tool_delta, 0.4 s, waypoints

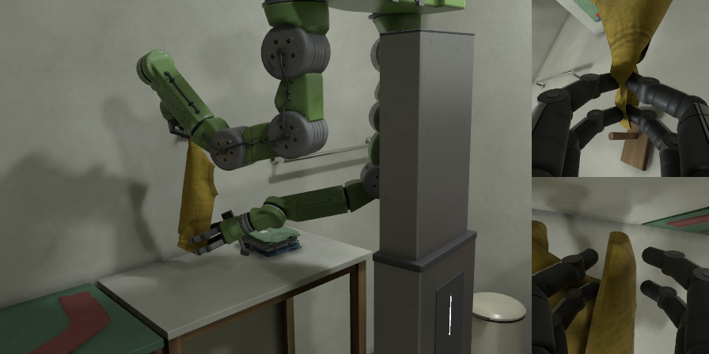R -219 469 1402, -91 38 18, -19 0 -98, 40, tips 18 -28 146, 18 28 147, -18 28 147, -18 -28 147. L -222 140 1441, 22 71 67, -97 24 6, 0, tips 19 9 144, 18 -6 143, -18 -3 142, -18 9 146. Base. Camera 579, -1 20 98, 100 4 0

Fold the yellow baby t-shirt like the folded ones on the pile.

R499500503500500500487t500506500i500493500m500493500r500507500 L500500500t500474484i500533477m500531478r500461471
